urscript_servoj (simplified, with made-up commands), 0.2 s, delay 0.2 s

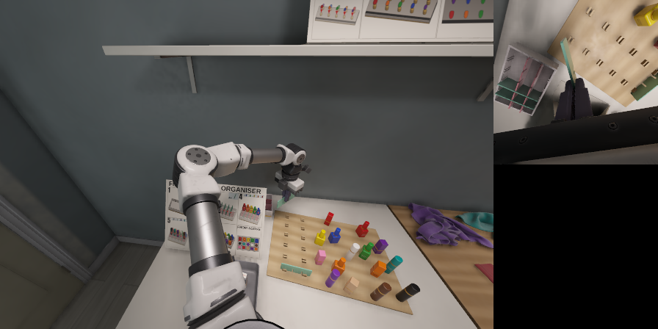R joints -33 108 105 92 72 75 -7, 780 -109 180, 0 0 -100, -74 -67 0, 2. Torso joints 682. Base. Camera 258 9 711, 82 8 -57, 10 -99 0
servoj([-0.5728, 1.8878, 1.8343, 1.6089, 1.2522, 1.3035, -0.1145])
rq_move(251)
set_torso([0.682])
set_base([0.000, 0.000, 0.0000])

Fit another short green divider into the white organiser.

servoj([-0.5332, 1.8656, 1.8733, 1.4152, 1.2282, 1.3225, -0.2551])
rq_move(255)
